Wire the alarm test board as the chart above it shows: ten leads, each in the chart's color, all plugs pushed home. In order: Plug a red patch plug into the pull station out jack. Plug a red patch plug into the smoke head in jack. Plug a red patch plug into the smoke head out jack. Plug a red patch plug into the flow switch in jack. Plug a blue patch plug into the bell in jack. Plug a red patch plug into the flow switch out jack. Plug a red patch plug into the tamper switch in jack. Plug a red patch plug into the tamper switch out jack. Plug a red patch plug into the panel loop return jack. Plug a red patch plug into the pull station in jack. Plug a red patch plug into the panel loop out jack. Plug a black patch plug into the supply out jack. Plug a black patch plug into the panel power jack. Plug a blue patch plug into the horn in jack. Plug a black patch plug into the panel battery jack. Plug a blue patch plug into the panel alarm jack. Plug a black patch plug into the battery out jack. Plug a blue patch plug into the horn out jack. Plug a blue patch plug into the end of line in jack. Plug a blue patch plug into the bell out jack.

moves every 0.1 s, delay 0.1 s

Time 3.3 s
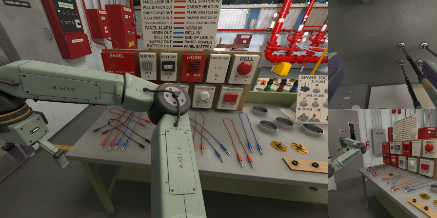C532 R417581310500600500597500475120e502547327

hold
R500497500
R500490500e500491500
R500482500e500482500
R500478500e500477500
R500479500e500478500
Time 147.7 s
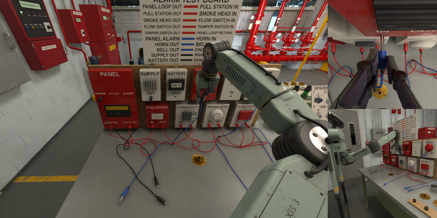C532 R546578398500592540600500500013e572554294

R500500502520499500500
R501500499524498500500
R500500499525498501500
R500500500522499501500
R499501501519499501500e516522476
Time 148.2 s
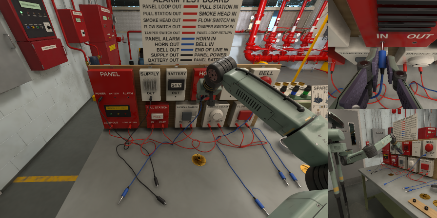C532 R546578399500572569600499501013e583561281

R499501506512499501500
R498502511
R498502515
R498502517
R499502515
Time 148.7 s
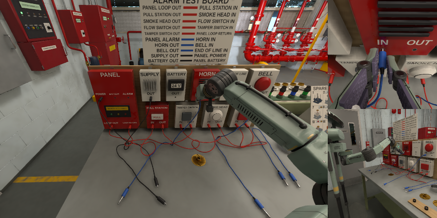C532 R545578402499562578600500502013e586568277

hold
hold
R499501504501500500511
R499501502
R499501501
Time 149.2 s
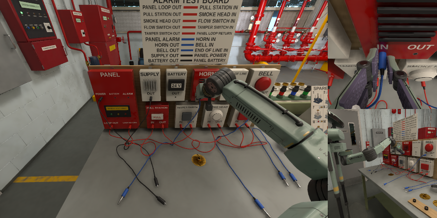C532 R545578403499562579600500502018e585568278

R500501497
R499498488e504497488
R497496476500497500500e507498480
R493497464498487500500
R489501457496474499500
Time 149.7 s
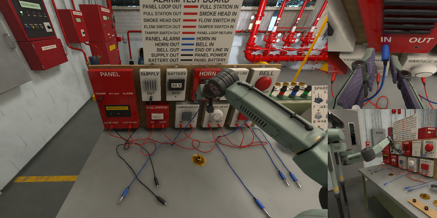C532 R544577394493562578600500509024e588568271

R487505459495463499500
R486507464494457498500
R486509469494455497500
R484510470495453496500
R482511470496453496500e492512527
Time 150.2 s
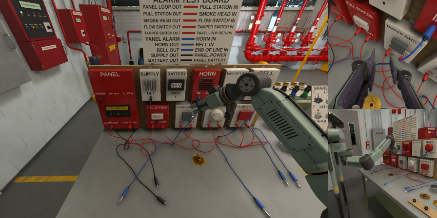C532 R537581376448570550569499573024e590584270

R481512469496453496500e490504529
R481513469497454495500e488501531
R479515468498453494500e486500533
R479516469499454494500
R478517468499453493500
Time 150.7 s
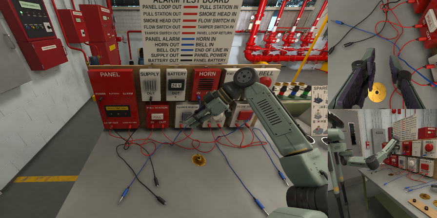C532 R526587360436577497494499600024e584585285

R478517468501454494500e491460514
R478518468502455494500e494443504
R480517468503456495500e490447505
R478519469503454496500e485463512
R479519470503455496500e483469514
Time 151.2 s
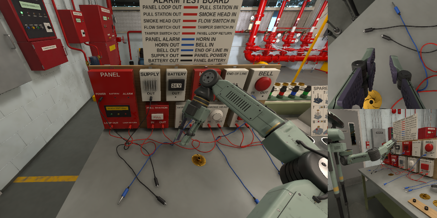C532 R515597343464583457423499564024e578566291

R479519469505455497500e483476515
R480520471505455498500e484482514
R482520473505455499500e484483513
R483520474506456500500e485487512
R483520475506456501500e489498513
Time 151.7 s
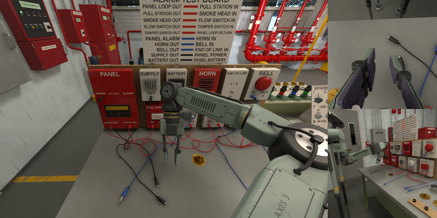C532 R505608328506588453401500487024e570556298

R484522476505455502500e490508516
R484524477505456503500e490503513
R484528477504460504500e490496509
R485531477503466503500e491503511
R489530483502479502500e494512511
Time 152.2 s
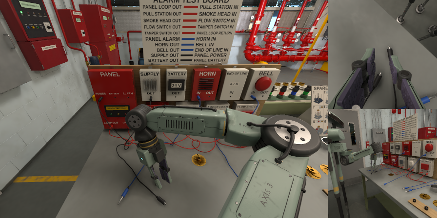C532 R496622316530592475436500423024e564557306

R493526490501491502500e497513508
R497515496
hold
hold
hold
R500500500
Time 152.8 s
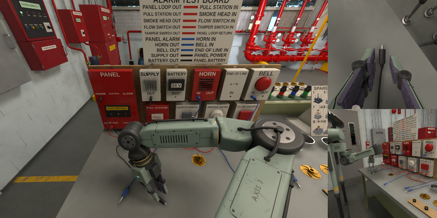C532 R495629313531593479443500418024e564561308

R500502500
R501511500499501499500
R502520500498501498500
R501520500
R500514500
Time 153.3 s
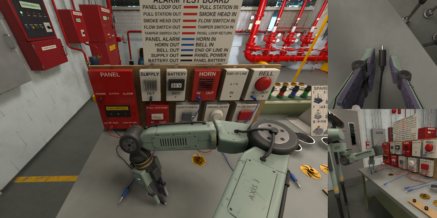C532 R495635313532592476442499419024e563565309

R500508499
R500505500
hold
R500503500500500500476
hold
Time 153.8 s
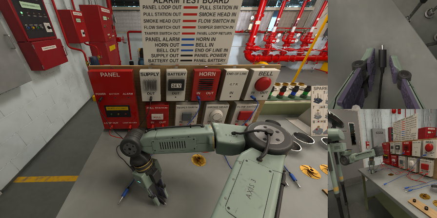C532 R495637313532592477442500419024e563566310

hold
R500503499
Re500497499
hold
hold
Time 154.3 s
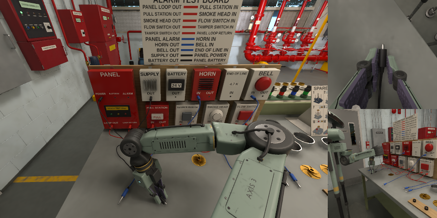C532 R495637314532592478441501419013e563565310

hold
hold
R501491498
R502477497499501500500
R501459500500506500500
R499450504500514500500e503474487
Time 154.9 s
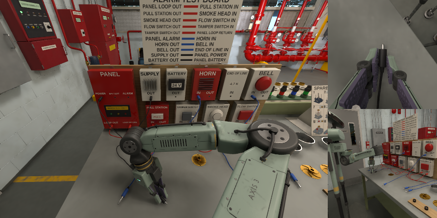C532 R496631313532592477441500419013e564561307

R494452509499527500500e500471487
R490461511499538500500e499474488
R487470513499544500500e500479488
R485475514500545500500e504491491
R484479516500546500500e506502494
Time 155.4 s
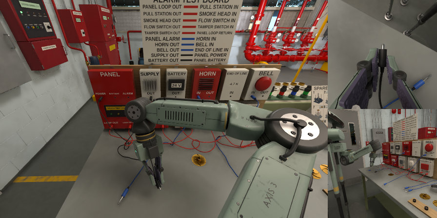C532 R491610318513592463406500466013e565549301

R483481517500546500500e508510497
R481482518500546500500e508510497
R479483518501545500500e508511498
R478484520501545500500e506511499
R477485522500546500500e504509500
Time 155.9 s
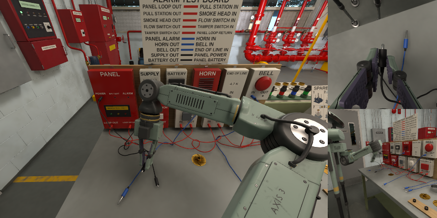C532 R483601326486592464408501539013e568553300

R475486523500546501500e502502499
R474486523501545500500e500500501
R474486524501544500500e496495502
R474487525500545500500e493494504
R474488526500545500500e489493508
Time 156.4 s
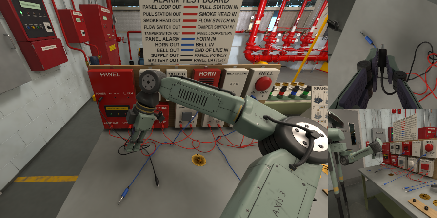C532 R468592340464592489473500596013e566553301

R473488527501545500500e485497514
R473487528501545500500e479496519
R473488529501546500500e473497523
R474488530501546500500e466501528
R474489530501546500500e459500529
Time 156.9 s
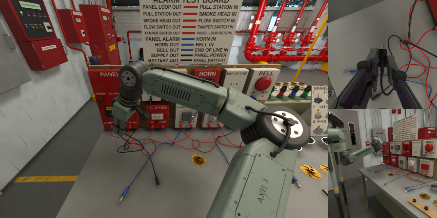C532 R455586354467593519551501586013e554552312

R475489531500545500500e453497528
R476490533501544499500e448497527
R475489539501542499500e443491522
R475490545501538499500e440484515
R478490550501527499500e445487510
